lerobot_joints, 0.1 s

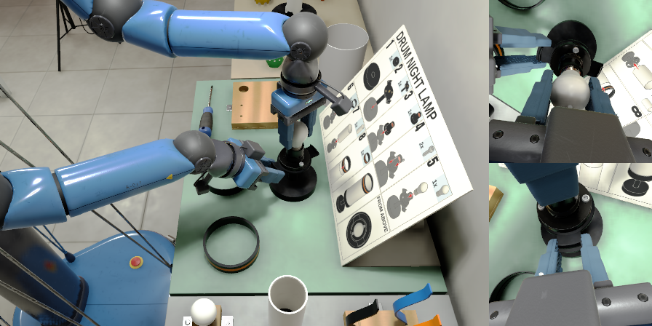R joints -32 8 70 -3 -33 4, 549 68 882, 62 35 -71, 49 -87 0, 28. L joints -13 30 64 0 -94 140, 597 96 961, 0 0 -100, 80 60 0, 44. Torso joints 832. Base. Camera 525 -444 1554, -4 62 -78, 100 1 -5
{"right_j1.pos": -31.9, "right_j2.pos": 8.0, "right_j3.pos": 70.0, "right_j4.pos": -3.2, "right_j5.pos": -33.0, "right_j6.pos": 4.2, "right_grip.pos": 29, "left_j1.pos": -13.0, "left_j2.pos": 29.6, "left_j3.pos": 64.5, "left_j4.pos": 0.2, "left_j5.pos": -94.0, "left_j6.pos": 140.1, "left_grip.pos": 46, "t1.pos": 831.9, "forward.pos": 0.0, "left.pos": 0.0, "turn_left.pos": 0.0}

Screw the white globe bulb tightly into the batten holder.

{"right_j1.pos": -31.8, "right_j2.pos": 8.1, "right_j3.pos": 69.9, "right_j4.pos": -3.0, "right_j5.pos": -33.0, "right_j6.pos": 3.9, "right_grip.pos": 0, "left_j1.pos": -13.1, "left_j2.pos": 29.7, "left_j3.pos": 64.2, "left_j4.pos": 0.2, "left_j5.pos": -94.0, "left_j6.pos": 133.9, "left_grip.pos": 43, "t1.pos": 831.9, "forward.pos": 0.2, "left.pos": 0.0, "turn_left.pos": 0.0}
